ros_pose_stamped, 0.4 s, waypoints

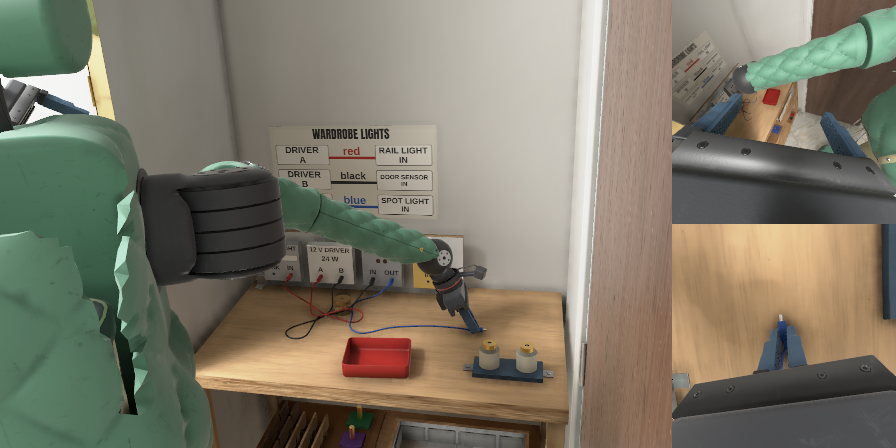R 700 -762 16, -12 -42 -90, -96 28 0, 10. L 445 15 643, 4 -87 -50, -94 13 -32, 110. Base. Camera -747 -283 893, 93 -10 -36, -14 -99 -7
right_pose: {position: {x: 0.7001, y: -0.7621, z: 0.0160}, orientation: {x: 0.586, y: -0.778, z: 0.136, w: 0.181}}
right_gripper: {position: 0.0102}
left_pose: {position: {x: 0.4449, y: 0.0151, z: 0.6431}, orientation: {x: 0.505, y: -0.702, z: 0.422, w: 0.272}}
left_gripper: {position: 0.1100}
base: {forward: 0.0000, left: 0.0000, turn_left: 0.000}

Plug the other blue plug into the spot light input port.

right_pose: {position: {x: 0.7036, y: -0.7598, z: 0.0608}, orientation: {x: 0.607, y: -0.763, z: 0.139, w: 0.174}}
right_gripper: {position: 0.0000}
left_pose: {position: {x: 0.4451, y: 0.0149, z: 0.6431}, orientation: {x: 0.505, y: -0.702, z: 0.422, w: 0.272}}
